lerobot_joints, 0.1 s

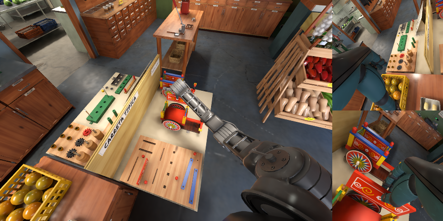R joints 18 31 3 82 -2 -82 57, 556 -561 1125, 0 0 -100, 42 -91 0, 1, tips 15 39 124, 25 55 125, 6 55 125, -10 43 55. L joints 36 78 6 113 98 -96 2, 420 401 1542, 0 0 -100, -88 47 0, 96, tips 15 12 123, 21 -106 124, 4 -106 125, -13 -107 122. Torso joints 731. Base. Head -48 55. Camera 209 -54 1805, 39 -43 -81, -74 -67 0
{"right_j1.pos": 17.7, "right_j2.pos": 30.9, "right_j3.pos": 3.1, "right_j4.pos": 82.3, "right_j5.pos": -2.3, "right_j6.pos": -82.3, "right_j7.pos": 56.9, "right_grip.pos": 1, "right_thumb_x.pos": 15.3, "right_thumb_y.pos": 39.2, "right_thumb_z.pos": 124.3, "right_index_x.pos": 24.7, "right_index_y.pos": 54.7, "right_index_z.pos": 125.1, "right_middle_x.pos": 6.1, "right_middle_y.pos": 55.1, "right_middle_z.pos": 125.3, "right_ring_x.pos": -10.0, "right_ring_y.pos": 42.7, "right_ring_z.pos": 55.5, "left_j1.pos": 36.4, "left_j2.pos": 78.2, "left_j3.pos": 6.2, "left_j4.pos": 113.4, "left_j5.pos": 98.2, "left_j6.pos": -96.2, "left_j7.pos": 1.7, "left_grip.pos": 100, "left_thumb_x.pos": 15.1, "left_thumb_y.pos": 12.0, "left_thumb_z.pos": 123.1, "left_index_x.pos": 21.1, "left_index_y.pos": -105.7, "left_index_z.pos": 124.2, "left_middle_x.pos": 4.0, "left_middle_y.pos": -106.2, "left_middle_z.pos": 125.3, "left_ring_x.pos": -12.5, "left_ring_y.pos": -106.9, "left_ring_z.pos": 121.5, "t1.pos": 731.3, "forward.pos": 0.0, "left.pos": 0.0, "turn_left.pos": 0.0, "pan.pos": -47.6, "tilt.pos": 54.6}

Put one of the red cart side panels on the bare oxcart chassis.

{"right_j1.pos": 17.9, "right_j2.pos": 30.7, "right_j3.pos": 1.3, "right_j4.pos": 82.0, "right_j5.pos": -5.3, "right_j6.pos": -82.7, "right_j7.pos": 58.3, "right_grip.pos": 0, "right_thumb_x.pos": 18.0, "right_thumb_y.pos": 58.2, "right_thumb_z.pos": 117.1, "right_index_x.pos": 22.1, "right_index_y.pos": 45.2, "right_index_z.pos": 121.3, "right_middle_x.pos": 5.5, "right_middle_y.pos": 46.2, "right_middle_z.pos": 121.1, "right_ring_x.pos": -9.9, "right_ring_y.pos": 41.9, "right_ring_z.pos": 56.0, "left_j1.pos": 36.4, "left_j2.pos": 78.2, "left_j3.pos": 6.2, "left_j4.pos": 113.5, "left_j5.pos": 98.2, "left_j6.pos": -96.1, "left_j7.pos": 1.7, "left_grip.pos": 100, "left_thumb_x.pos": 15.0, "left_thumb_y.pos": 12.0, "left_thumb_z.pos": 123.1, "left_index_x.pos": 21.1, "left_index_y.pos": -105.7, "left_index_z.pos": 124.2, "left_middle_x.pos": 4.0, "left_middle_y.pos": -106.2, "left_middle_z.pos": 125.3, "left_ring_x.pos": -12.6, "left_ring_y.pos": -106.9, "left_ring_z.pos": 121.5, "t1.pos": 731.3, "forward.pos": 0.1, "left.pos": 0.0, "turn_left.pos": 0.0, "pan.pos": -47.5, "tilt.pos": 54.6}
